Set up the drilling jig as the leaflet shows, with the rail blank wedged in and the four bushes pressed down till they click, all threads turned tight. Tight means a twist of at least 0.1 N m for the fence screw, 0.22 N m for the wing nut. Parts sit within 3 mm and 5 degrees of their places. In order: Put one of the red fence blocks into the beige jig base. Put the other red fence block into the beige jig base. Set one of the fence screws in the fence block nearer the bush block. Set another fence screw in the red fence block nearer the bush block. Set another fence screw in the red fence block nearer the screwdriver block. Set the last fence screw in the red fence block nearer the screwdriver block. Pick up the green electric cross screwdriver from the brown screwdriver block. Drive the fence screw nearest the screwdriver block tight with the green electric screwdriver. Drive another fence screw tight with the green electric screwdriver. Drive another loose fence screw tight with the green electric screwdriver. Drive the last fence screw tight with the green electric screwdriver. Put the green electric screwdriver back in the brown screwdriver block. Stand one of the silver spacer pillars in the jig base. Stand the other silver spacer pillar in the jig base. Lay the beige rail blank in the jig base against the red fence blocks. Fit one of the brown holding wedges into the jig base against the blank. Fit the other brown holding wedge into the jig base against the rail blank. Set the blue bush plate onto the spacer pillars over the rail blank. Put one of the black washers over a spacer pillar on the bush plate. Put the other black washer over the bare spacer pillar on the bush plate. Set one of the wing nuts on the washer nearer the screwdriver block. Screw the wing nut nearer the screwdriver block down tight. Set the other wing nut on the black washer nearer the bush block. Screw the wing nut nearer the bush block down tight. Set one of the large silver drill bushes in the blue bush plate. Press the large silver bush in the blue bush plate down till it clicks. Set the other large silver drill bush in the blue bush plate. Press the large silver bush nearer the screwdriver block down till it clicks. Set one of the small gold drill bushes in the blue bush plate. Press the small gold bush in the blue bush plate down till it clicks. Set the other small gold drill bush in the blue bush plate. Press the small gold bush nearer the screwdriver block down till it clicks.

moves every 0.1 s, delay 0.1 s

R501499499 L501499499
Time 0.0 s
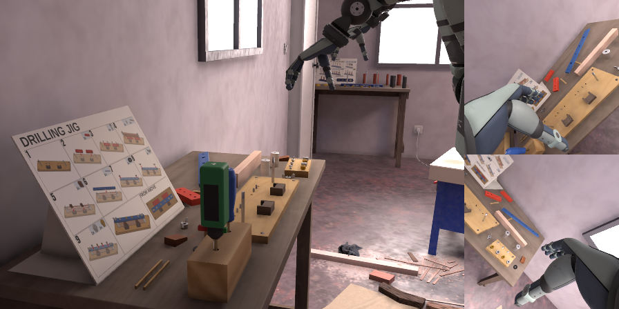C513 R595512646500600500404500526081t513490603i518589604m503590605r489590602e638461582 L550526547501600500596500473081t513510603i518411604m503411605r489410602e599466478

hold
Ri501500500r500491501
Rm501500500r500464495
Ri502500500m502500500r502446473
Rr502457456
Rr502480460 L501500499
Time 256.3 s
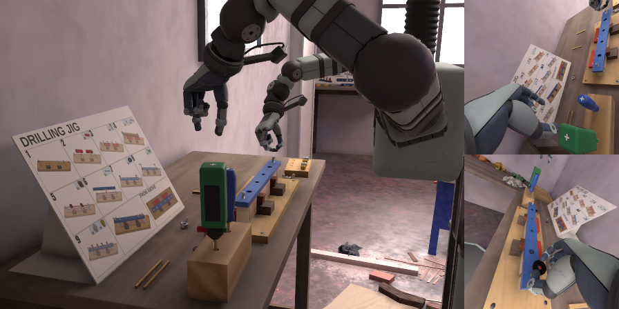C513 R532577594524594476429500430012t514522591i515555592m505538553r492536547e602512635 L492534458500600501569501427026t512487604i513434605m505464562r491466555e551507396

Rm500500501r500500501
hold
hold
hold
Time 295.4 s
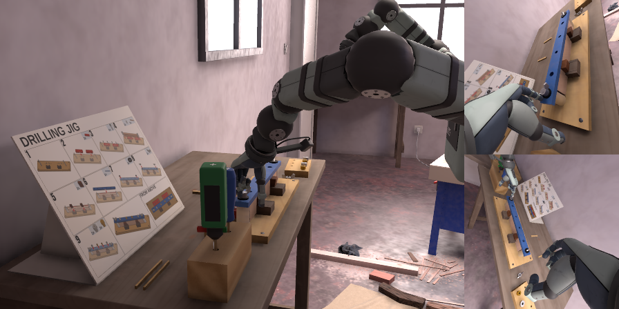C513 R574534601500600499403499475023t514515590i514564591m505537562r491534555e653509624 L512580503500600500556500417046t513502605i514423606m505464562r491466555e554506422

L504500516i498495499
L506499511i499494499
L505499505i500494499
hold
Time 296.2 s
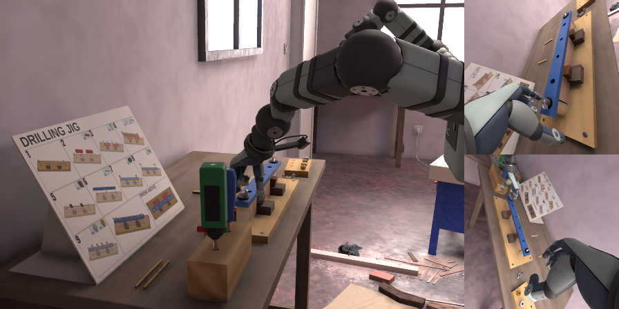C513 R574534601500600499403500475023t514515590i514564591m505537562r491534555e653509624 L512581508500600501557500418049t513502605i511417604m505464562r491466555e552506428

L501498499i502500501
L502498500i503501501
L504499501
L505499502i502502501
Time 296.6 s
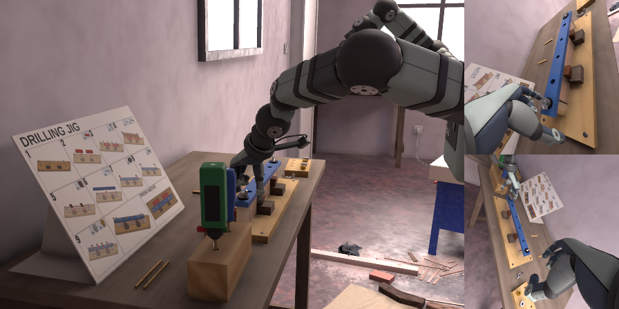C513 R574534601500600499403500475023t514515590i514564591m505537562r491534555e653509624 L512580508500600500556500417049t513502605i513417605m505464562r491466555e552506428

L506499502
L507499502i501502501
L508499501
L508500501i501503501
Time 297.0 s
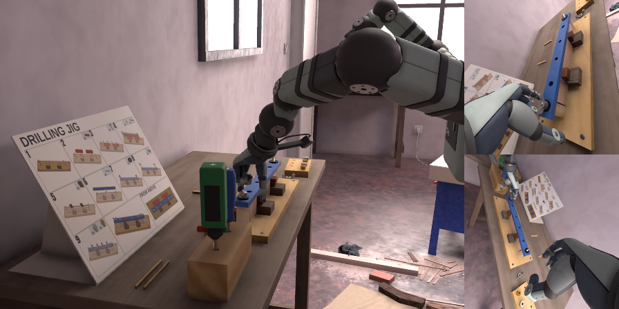C513 R574534601500600499403500475023t514515590i514564591m505537562r491534555e653509624 L514580509500600500557500418049t513502605i513418605m505464562r491466555e552505428

L508500500
L508500499i502504501
L509500498
L509500497i502505501
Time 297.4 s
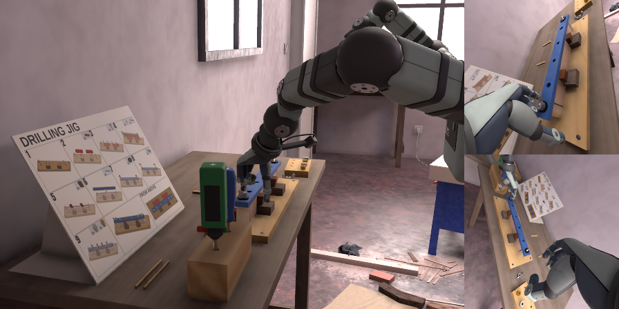C513 R573534601500600499403500475023t514515590i514564591m505537562r491534555e653509624 L516580509500600501557500418049t513502605i512417605m505464562r491466555e552505427

L509500496i502506501
L508500495i503508501
L508500494i503510502
L508499493i503511502
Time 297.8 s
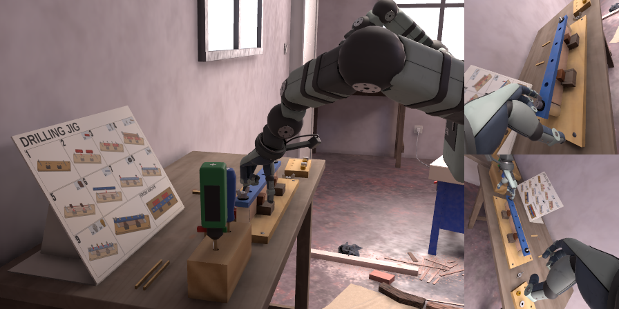C513 R573534601500600499403500475023t514515590i514564591m505537562r491534555e653509624 L518580508500600501557500418050t513502605i512414604m505464562r491466555e553504426

L508499492i503513503
L507499491i503515503
L506499491i502517503
L506500490i502519503
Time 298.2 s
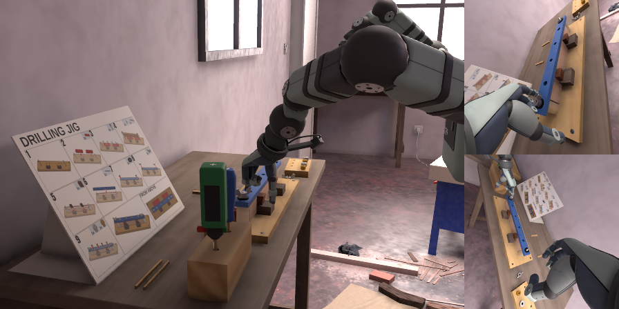C513 R573534602500600499403500475023t514515590i514564591m505537562r491534555e653509624 L518580506500600500557500418052t513502605i514411603m505464562r491466555e554504424

L502499498500500500500i501521503
Li500523504
Li500523503
Li500522502
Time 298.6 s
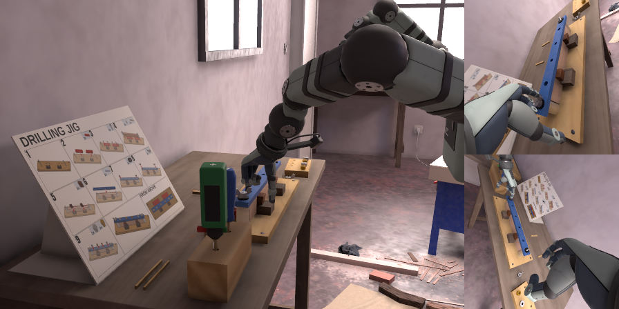C513 R574534601500600499403500475023t514515590i514564591m505537562r491534555e653509624 L518580507500600500557500418050t513502605i514415604m505464562r491466555e554504425

Li500522502
Li500523502
L504500493
L505500491i500523502
L506500489i500524501
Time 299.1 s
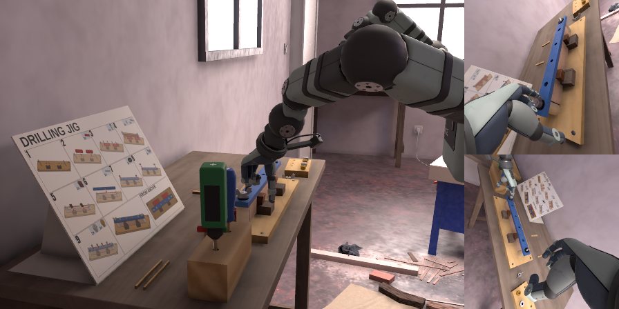C513 R573534602500600499403500475023t514515590i514564591m505537562r491534555e653509624 L518580507500600501557500418049t513502605i513416605m505464562r491466555e554504425

L507500487
L507500486i500527501
L506500487
Li500531502
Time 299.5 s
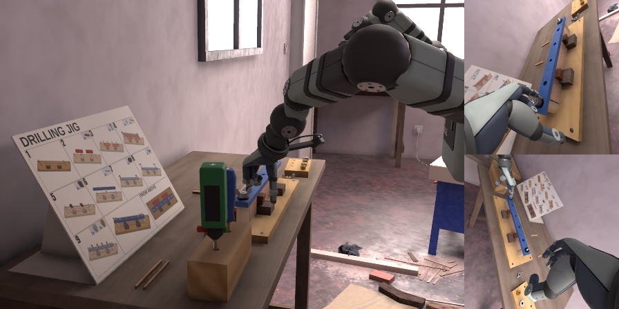C513 R573534602500600499403500475023t514515590i514564591m505537562r491534555e653509624 L519580506500600500556500417051t513502605i513413604m505464562r491466555e555504423

Li500532502
Li500534501
Li500535501
Li500536501
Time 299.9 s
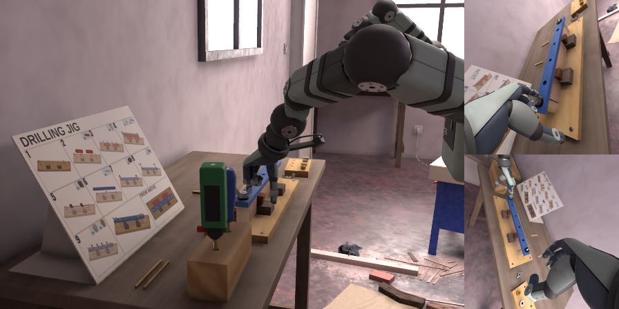C513 R573534602500600499403500475023t514515590i514564591m505537562r491534555e653509624 L519580506500600500556500417051t513502605i513413604m505464562r491466555e555504422

Li500538500
Li501539500
hold
hold
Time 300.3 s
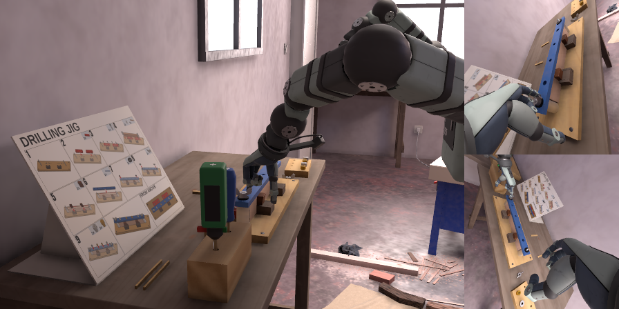C513 R573534602500600499403500475023t514515590i514564591m505537562r491534555e653509624 L519580506500600500556500417051t513502605i513413604m505464562r491466555e555504422

L505499492i500538499
L505496495
L505487496
L504480495
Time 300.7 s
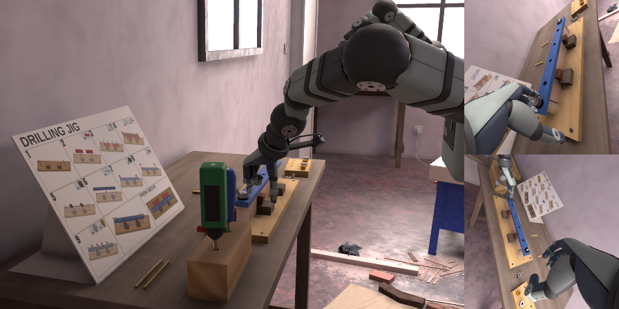C513 R573534602500600499403500475023t514515590i514564591m505537562r491534555e653509624 L519580506501600500556500417049t513502605i512416604m505464562r491466555e554504423

L503485493
L501493496i500496501
Li499475502
Li499473501
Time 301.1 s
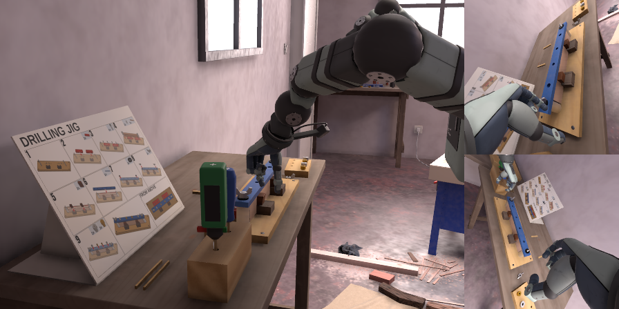C513 R574533600499600500403499475023t514515590i514564591m505537562r491534555e653509624 L521574504500600500557500418034t513502605i513447604m505464562r491466555e556501422

Li500483499
hold
L502498499
L501498500i500499500
